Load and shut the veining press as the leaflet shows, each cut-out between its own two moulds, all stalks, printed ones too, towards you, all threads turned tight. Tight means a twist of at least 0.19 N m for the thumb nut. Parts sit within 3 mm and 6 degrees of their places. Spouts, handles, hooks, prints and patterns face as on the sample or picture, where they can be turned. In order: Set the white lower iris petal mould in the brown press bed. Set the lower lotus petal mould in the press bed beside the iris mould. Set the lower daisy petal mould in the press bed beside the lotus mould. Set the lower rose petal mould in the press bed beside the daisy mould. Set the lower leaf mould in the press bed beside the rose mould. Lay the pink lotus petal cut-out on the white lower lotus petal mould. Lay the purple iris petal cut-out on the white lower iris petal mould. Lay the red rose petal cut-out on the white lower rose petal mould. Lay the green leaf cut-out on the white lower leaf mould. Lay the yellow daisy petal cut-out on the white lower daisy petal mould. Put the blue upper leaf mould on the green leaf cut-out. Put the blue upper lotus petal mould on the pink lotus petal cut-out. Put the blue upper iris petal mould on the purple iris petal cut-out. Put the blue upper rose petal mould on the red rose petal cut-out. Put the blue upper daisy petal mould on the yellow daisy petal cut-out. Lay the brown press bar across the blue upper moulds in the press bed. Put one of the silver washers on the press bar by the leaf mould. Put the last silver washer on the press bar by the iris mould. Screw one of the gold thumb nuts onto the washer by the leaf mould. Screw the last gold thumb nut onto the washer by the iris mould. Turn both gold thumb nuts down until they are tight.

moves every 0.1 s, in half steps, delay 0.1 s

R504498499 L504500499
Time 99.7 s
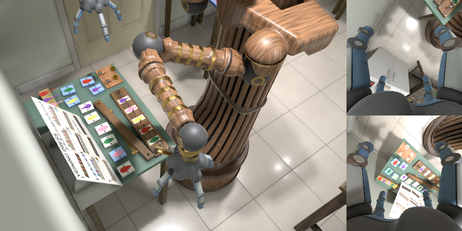C556 R422757548500600500548500412195t500390679i609500679m500609679r391500679e461701643 L521761356500600500452500588195t500610679i610500679m500390679r390500679e487700454

Ri503500499r497500499
Ri513500494r487500494
Ri523500489r477500489
Ri526500486r474500486
Ri521500486r479500486
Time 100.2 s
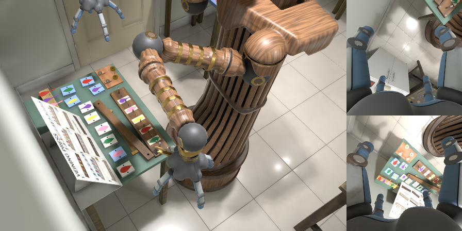C556 R422757548500600500548500412195t500390679i632500669m500609679r368500669e461701643 L521761356500600500452500588195t500610679i610500679m500390679r390500679e487700454

Ri513500490r487500490
Ri505500496r495500496
Ri505500496r495500496
Ri504500496r496500496
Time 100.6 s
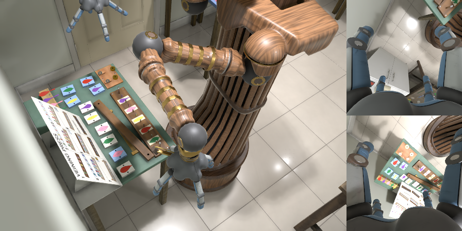C556 R422757548500600500548500412195t500390679i643500660m500609679r357500660e461701643 L521761356500600500452500588195t500610679i610500679m500390679r390500679e487700454

R500498490500506500500t500506500m500494500 L515500501500498500500
R497498476500518500500t500512500m500489500 L531500503500494500500
R493498450500536500500t500511500m500489500 L563500506500488500500
R486498423500556502500t500509500m500489500e458462434 L594500509500482502500e505490470
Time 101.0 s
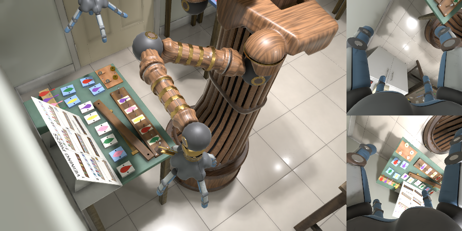C556 R420757543501600500535500406178t500401679i641500662m500599679r359500662e458698639 L528761357500600500448500585195t500610679i610500679m500390679r390500679e487700452

R480504404500572502500t500506500m500489500e450454415 L617500510500476502500e511484458
R477510392500580500500t500505500m500489500e447460403 L627500510500474500500e511488448
R477524390500582500500t500505500m500489500e448472399 L630500513501474498500e514492437
R475538393499582502500t500507500m500489500e450484399 L633498515501472498500e518488428
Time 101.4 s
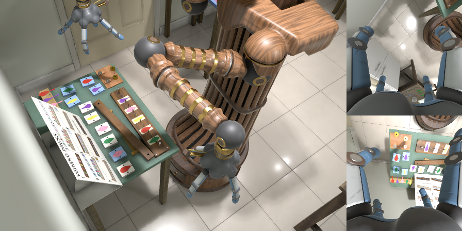C556 R415760520501600501477501403157t500409679i641500662m500585679r359500662e447689619 L554761360499600500433500574195t500610679i610500679m500390679r390500679e490696440

R477552399499576502500t500508500m500489500e442524409 L635498516501472498500e526486418
R481568408499570502500t500508500m500489500e440552417 L637498518501472498500e534488408
R484588422499560502500t500508500m500489500e450556425 L637500516500472498500e541486402
R487598435499548502500t500508500m500488500e460550435 L637500516500472498500e553482400
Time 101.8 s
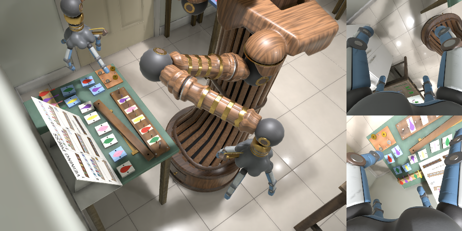C556 R409775500501600501430501428133t500419679i641500662m500572679r359500662e436696600 L582761363499600500419499559195t500610679i610500679m500390679r390500679e498691420

R491606451499538502500t500508500m500488500e467554448 L639500515501472498500e562484395
R494614464499528502500t500508500m500488500e472560459 L639498515501472498500e572486393
R497610476498518500500t500508500m500488500e476562469 L628498514500474498500e569514390
R499602486498510500500t500511500m500487500e481560480 L612498513500478498500e564544393
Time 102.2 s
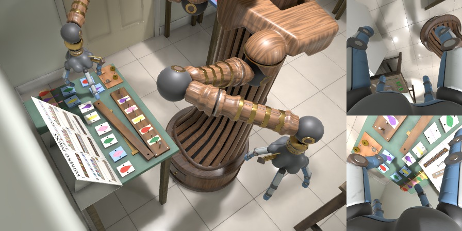C556 R407799491501600501416501446108t500430679i641500662m500557679r359500662e430707590 L611761366499600500409499541195t500610679i610500679m500390679r390500679e514687396

R499586494t500512500m500494500e487552487 L587500511501482498500e553562408
R500564500499502502500t500512500m500494500e492540492 L559500507500488498500e537550438
R500538502t500513500e495526495 L534500505500494498500e518526471
R503516503t500503499m500494499e497514497 L513498505e503512493
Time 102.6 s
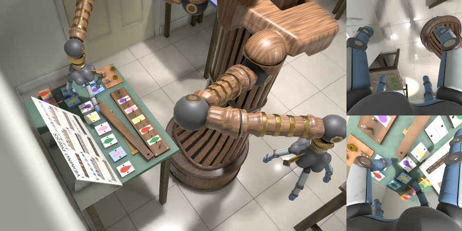C556 R407814490500600501414501448084t500446679i641500662m500549679r359500662e428715588 L625761367500600500405500532195t500610679i610500679m500390679r390500679e524696381

Rt500512496i502500498m500481493r498500498
Rt500505500i505500496m500501500r495500496 L501498504
Rt500509498i503500497m500492497r497500497
Rt500499502i505500496m500510503r495500496
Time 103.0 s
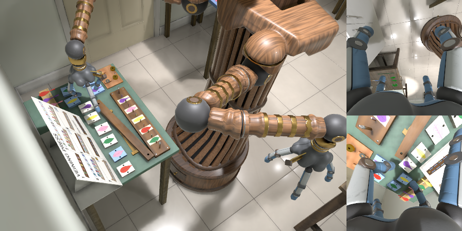C556 R407814490500600500414500448067t500454678i642500661m500541677r358500661e428715589 L625761368500600500405500532195t500610679i610500679m500390679r390500679e524696381

Rt500498501i505500496m500507502r495500496
R501496504 L502498501
Ri503500497r497500497
L503498503
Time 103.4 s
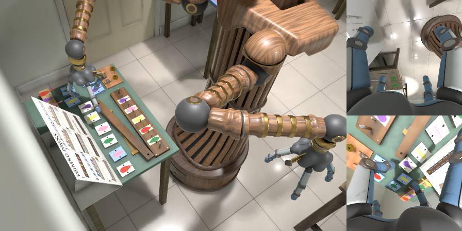C556 R407814490500600500414500448075t500453679i646500658m500547679r354500658e428715589 L625761367500600500405500532195t500610679i610500679m500390679r390500679e524696380

hold
hold
R493502497500490500500
R482510494500482500500
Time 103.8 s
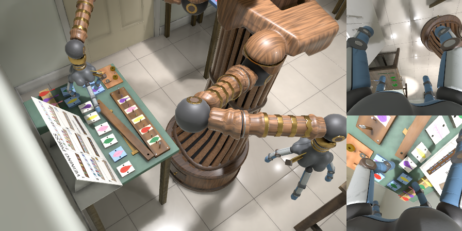C556 R406814490500600500416500446075t500453679i646500657m500547679r354500657e428716589 L625761368500600500405500532195t500610679i610500679m500390679r390500679e524696380

R477536491500478500500
R480564492500478500500e491546478
R487576495498486500500e492548481
R494570499498494500500e494544485
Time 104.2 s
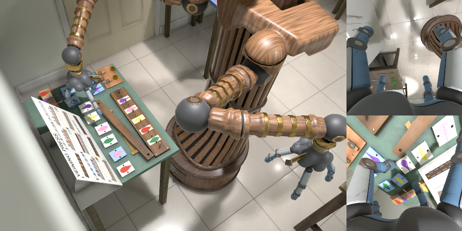C556 R402826488501600500425501434075t500453679i646500657m500548679r354500657e426724585 L625761368500600500405500532195t500610679i610500679m500390679r390500679e524696380

R500554502
R502536501500498502500
R502514501
R502504501
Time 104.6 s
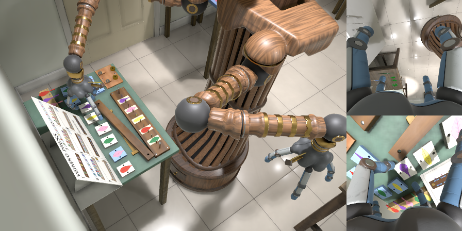C556 R402835488500600500426500433075t500453679i646500657m500548679r354500657e425729584 L625761368500600500405500532195t500610679i610500679m500390679r390500679e524696380

hold
hold
R500510502
R500522502
R500526502
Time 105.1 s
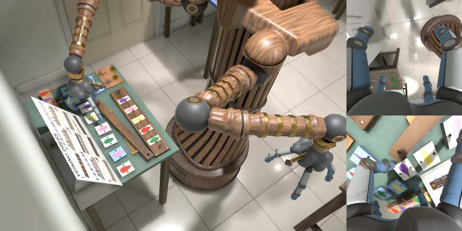C556 R402837488500600500426500433075t500453679i646500657m500548679r354500657e425731583 L625761368500600500405500532195t500610679i610500679m500390679r390500679e524696380

R500524502
R500520502e498510490
R502516501
hold
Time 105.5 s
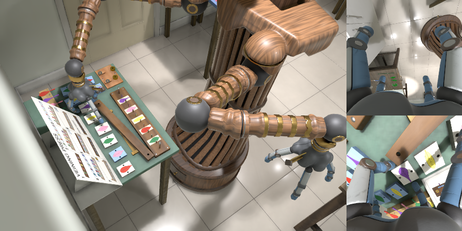C556 R401842488500600500426500433075t500453679i646500657m500548679r354500657e425733582 L625761368500600500405500532195t500610679i610500679m500390679r390500679e524697381

hold
R500498502
hold
Rt500502500m500497500
Rt500504500m500495500
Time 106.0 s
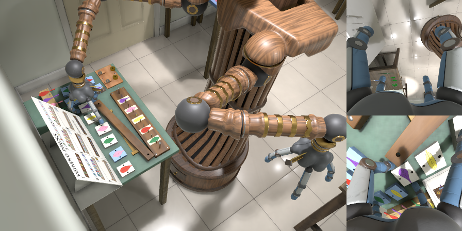C556 R401842488500600500426500433075t500453679i646500657m500547679r354500657e425733582 L625761368500600500405500532195t500610679i610500679m500390679r390500679e524697381

Rt500504500m500495500
Rt500504500m500495500
Rt500504500m500499500
Rt500501500i498500502m500497499r502500502
R502496501t500501499i495500504r505500504
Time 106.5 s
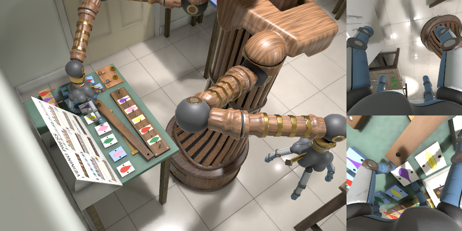C556 R401842488500600500426500433067t500457679i646500658m500544679r354500658e425733582 L625761368500600500405500532195t500610679i610500679m500390679r390500679e524697381

R500486502t500502499i494500505m500494498r506500505
R500474502i494500505m500495499r506500505
R500468502
R502470501
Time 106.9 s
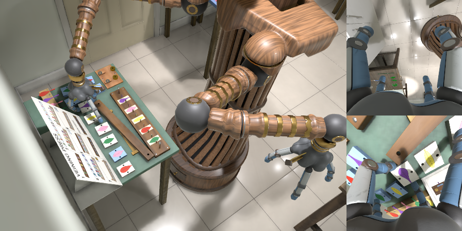C556 R401838488500600500426500433066t500457679i639500663m500542679r361500663e425731583 L625761368500600500405500532195t500610679i610500679m500390679r390500679e524697381

R502482501i498500502r502500502
hold
Ri499500500r501500500
Ri502500498r498500498
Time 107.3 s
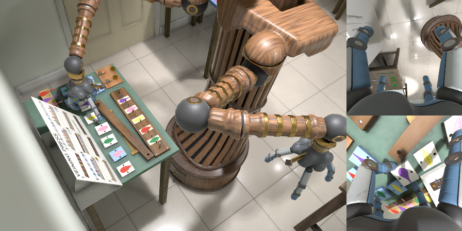C556 R401836488500600500426500433066t500457679i637500665m500542679r363500665e425730584 L625761368500600500405500532195t500610679i610500679m500390679r390500679e524697381

R502496501
R507486504500490500500i499500500r501500500
R515476505500474500500e501486506
R528472508498450500500e502482510
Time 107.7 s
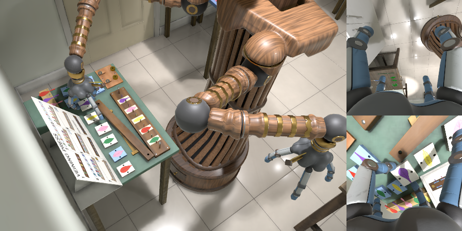C556 R403833489500600500432500427066t500457679i637500665m500542679r363500665e426728585 L625761368500600500405500532195t500610679i610500679m500390679r390500679e524696381

R539476509500428500500e503486514
R548482512500414500500e503490514
R550486513500406498500e503490514
R553488515501404498500e503494512
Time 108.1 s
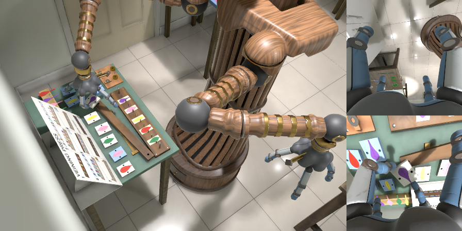C556 R413829491500600500488500401066t500457679i636500665m500542679r364500665e427724589 L625761368500600500405500532195t500610679i610500679m500390679r390500679e524696381

R552492513502404500500e502494510
R552494513500406500500e502494510
R552494513500406500500e502494510
R552496513500404500500e502496508
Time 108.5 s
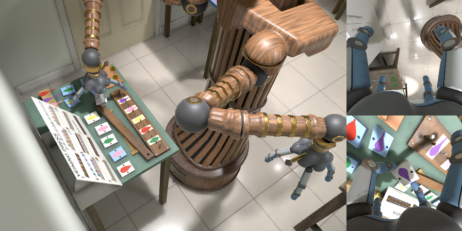C556 R424828493500600500557500418066t500457679i636500665m500542679r364500665e427722592 L625761368500600500405500532195t500610679i610500679m500390679r390500679e524696381

R554496512501404498500e501496504
R555496514501406498500e501492504
R553498515500406500500e502490500
R552500513500404500500e500492502
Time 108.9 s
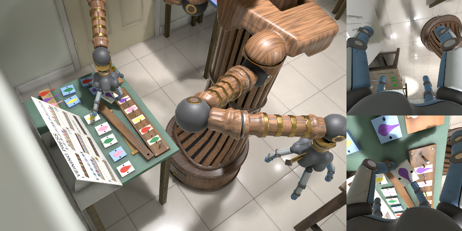C556 R435828496500600500597500477066t500457679i636500665m500542679r364500665e428720593 L625761368500600500405500532195t500610679i610500679m500390679r390500679e524697381

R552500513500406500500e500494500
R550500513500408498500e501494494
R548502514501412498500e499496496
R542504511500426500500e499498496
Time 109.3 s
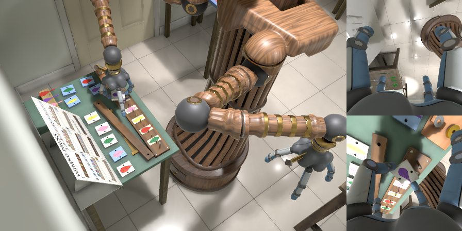C556 R446828498500600501589499546066t500457679i636500665m500542679r364500665e428718593 L625761368500600500405500532195t500610679i610500679m500390679r390500679e524697381

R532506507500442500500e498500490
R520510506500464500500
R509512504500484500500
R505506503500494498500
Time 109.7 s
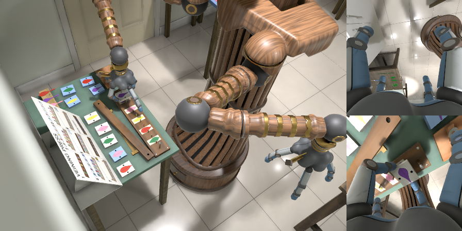C556 R451830499500600500571500571062t500458678i636500665m500540679r364500665e428719592 L625761368500600500405500532195t500610679i610500679m500390679r390500679e524697381

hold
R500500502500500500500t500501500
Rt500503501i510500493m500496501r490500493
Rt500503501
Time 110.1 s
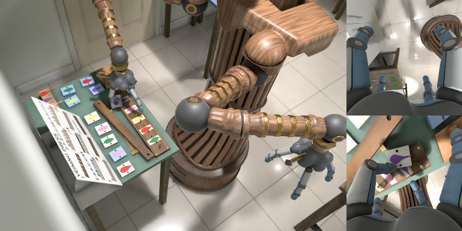C556 R451831499500600501570499571058t500460678i639500663m500538678r361500663e428719592 L625761368500600500405500532195t500610679i610500679m500390679r390500679e524697381

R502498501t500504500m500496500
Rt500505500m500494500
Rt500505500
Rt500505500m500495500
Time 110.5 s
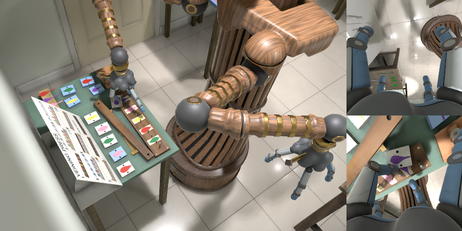C556 R451830499500600501570499571046t500466679i645500659m500532679r355500659e428719592 L625761368500600500405500532195t500610679i610500679m500390679r390500679e524697381

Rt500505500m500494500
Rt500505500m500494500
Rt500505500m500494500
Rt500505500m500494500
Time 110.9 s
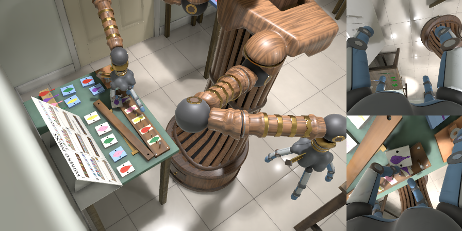C556 R451830499500600501570499571033t500472679i645500659m500525679r355500659e428719592 L625761368500600500405500532195t500610679i610500679m500390679r390500679e524697381

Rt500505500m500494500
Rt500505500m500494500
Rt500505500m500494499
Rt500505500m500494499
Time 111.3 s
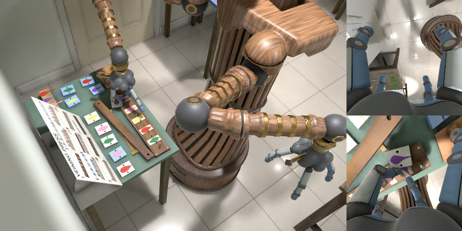C556 R451830499500600501570499571020t500479679i645500659m500518679r355500659e428719592 L625761368500600500405500532195t500610679i610500679m500390679r390500679e524697381

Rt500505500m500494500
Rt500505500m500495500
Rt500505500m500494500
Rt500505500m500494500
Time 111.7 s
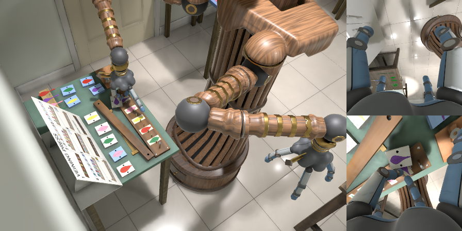C556 R451830499500600501570499571007t500485679i645500659m500512679r355500659e428719592 L625761368500600500405500532195t500610679i610500679m500390679r390500679e524697381

Rt500505500m500494500
R500498502t500499500m500504499
R498494500500510500500t500492500m500511499
R496488501500522500500t500486500m500517500
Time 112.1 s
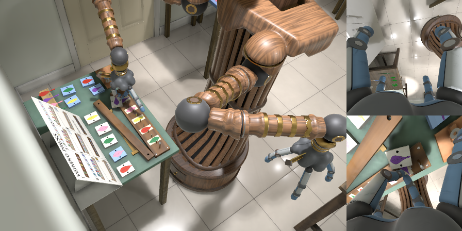C556 R451830499500600501572499569007t500486679i645500659m500512678r355500659e428719592 L625761368500600500405500532195t500610679i610500679m500390679r390500679e524697381

R494488499500538502500t500483500m500519501
R493488497499552502500t500483500m500519501e500500502
R491492496498562500500t500483500m500519500e500502502
R489494498500568500500t500483500m500519500e500506498
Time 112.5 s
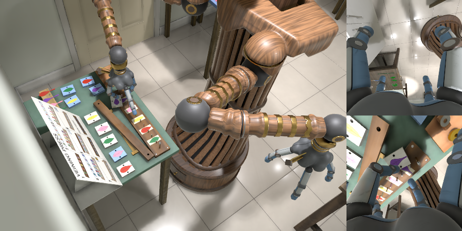C556 R449828498500600500592500538051t500464679i645500659m500535679r355500659e428719593 L625761368500600500405500532195t500610679i610500679m500390679r390500679e524697381

R487494497500574500500m500513500e499510502
R487496497500578500500e498512500
R487498497500578500500e498512500
R487498497500578500500e498510500
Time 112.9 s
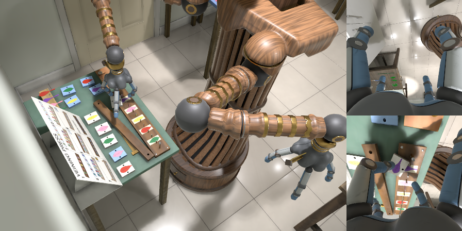C556 R446827497500600500598500481075t500452679i645500659m500547679r355500659e428721593 L625761368500600500405500532195t500610679i610500679m500390679r390500679e524697381

R487500497500578500500e498512500
R487502497500578500500e498512500
R489504496500572500500e498514499
R489504496500566500500e498514499
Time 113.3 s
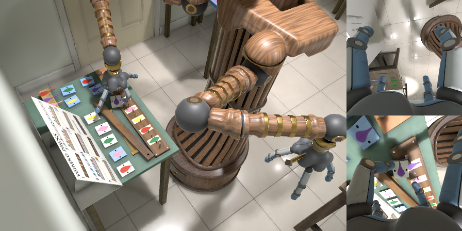C556 R443828496501600500571500430075t500452679i645500659m500547679r355500659e428723593 L625761368500600500405500532195t500610679i610500679m500390679r390500679e524697381

R491504498500558500500e499512494
R492506500500548502500
R494508499500534502500
R496508501500522500500
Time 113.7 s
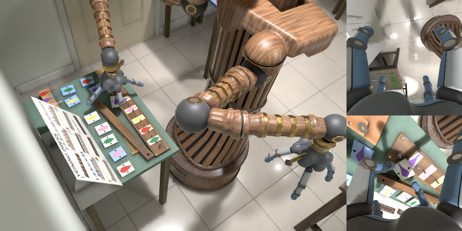C556 R441829496500600501541501409075t500452679i645500659m500547679r355500659e428725593 L625761368500600500405500532195t500610679i610500679m500390679r390500679e524697381

R500506502500512500500
hold
hold
hold
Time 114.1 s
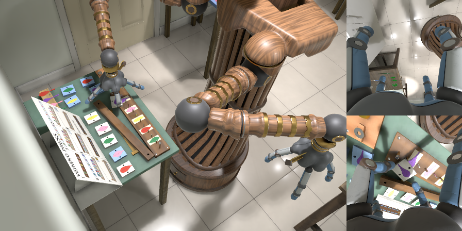C556 R441830496500600501536501407075t500452679i645500659m500547679r355500659e428726593 L625761368500600500405500532195t500610679i610500679m500390679r390500679e524697381

R500510500
R500522502498498500500
R502526501
R502524501
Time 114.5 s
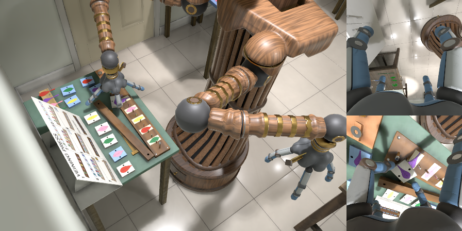C556 R441834495500600500537500407075t500452679i645500659m500547679r355500659e427729593 L625761368500600500405500532195t500610679i610500679m500390679r390500679e524697381

R502520501500500500500
R500516502
hold
hold
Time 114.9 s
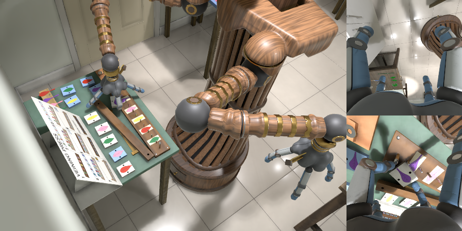C556 R441838495500600500537500407075t500452679i645500659m500547679r355500659e427732593 L625761368500600500405500532195t500610679i610500679m500390679r390500679e524697381

hold
Rt500506500m500495500
hold
Rt500506500m500495500
Rt500506500m500495500
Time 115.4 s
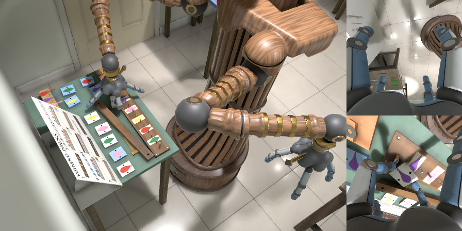C556 R441838495500600500537500407067t500457679i645500659m500544679r355500659e427732593 L625761368500600500405500532195t500610679i610500679m500390679r390500679e524697381

Rt500503499m500496499
Ri498500501r502500501
R502492501i497500502r503500502e499492496
R502480501t500502499i498500502r502500502e500482498
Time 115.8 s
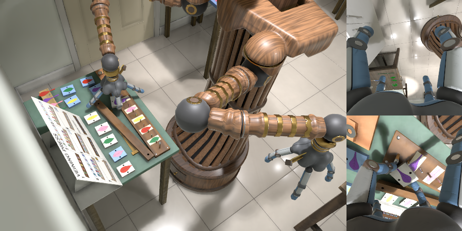C556 R441837495500600500537500407065t500458679i640500663m500543679r360500663e427731592 L625761368500600500405500532195t500610679i610500679m500390679r390500679e524697381

R500470502
R502470501
R502476501
hold
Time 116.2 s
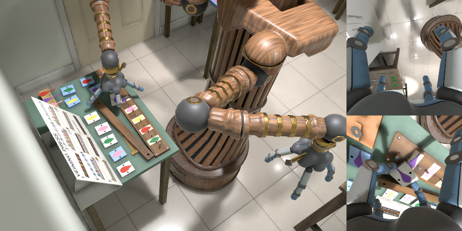C556 R441831495500600500537500407065t500458679i641500662m500543679r359500662e428727593 L625761368500600500405500532195t500610679i610500679m500390679r390500679e524697381

hold
hold
hold
R498480500500504500500i499500500r501500500
R495462497500514500500
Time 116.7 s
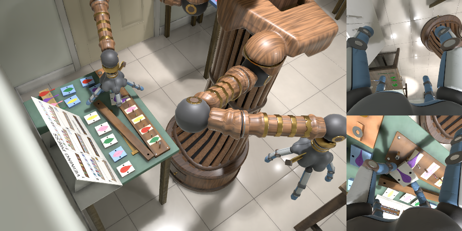C556 R441831495500600500537500407065t500458679i641500662m500543679r359500662e428726593 L625761368500600500405500532195t500610679i610500679m500390679r390500679e524697381

R492454492500540500500e501474494
R491456488500566500500
R501468494500582500500
R513486503500588500500e500498500
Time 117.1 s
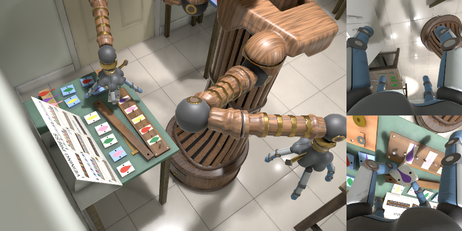C556 R439822493500600500501500400065t500458679i635500667m500543679r365500667e428722593 L625761368500600500405500532195t500610679i610500679m500390679r390500679e524697381

R529502518500586500500e502502508
R543512527500582500500e502510518
R546526528498568500500e502524518
R541540525500550500500e500532508
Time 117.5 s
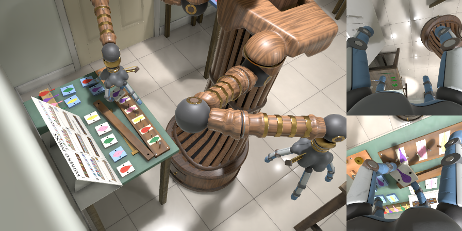C556 R446823497500600500441500419065t500458679i635500667m500543679r365500667e428724596 L625761368500600500405500532195t500610679i610500679m500390679r390500679e524696381

R527540518500530498500e500530502
R512528507500512498500
R503514503
hold
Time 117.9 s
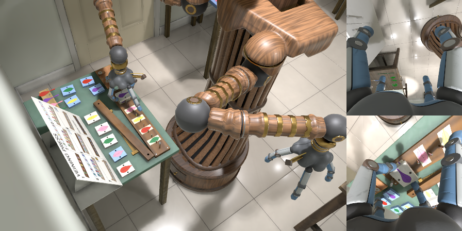C556 R450830500500600500427500432065t500458679i635500667m500543679r365500667e428728597 L625761368500600500405500532195t500610679i610500679m500390679r390500679e524697381

hold
R502508501
R500518502500502500500
R500524502
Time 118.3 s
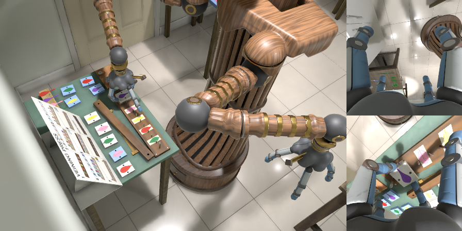C556 R450832500500600500427500432065t500458679i635500667m500543679r365500667e428730597 L626761368500600500405500532195t500610679i610500679m500390679r390500679e524697381

R500524502
R502520501
R502514501
hold
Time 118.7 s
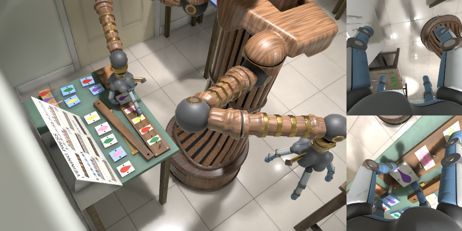C556 R450837500501600500426501433065t500458679i635500667m500543679r365500667e428733596 L625761368500600500405500532195t500610679i610500679m500390679r390500679e524697381

R502502500
hold
hold
Rt500501499i505500496m500498499r495500496
Rt500501500i502500499m500499500r498500499
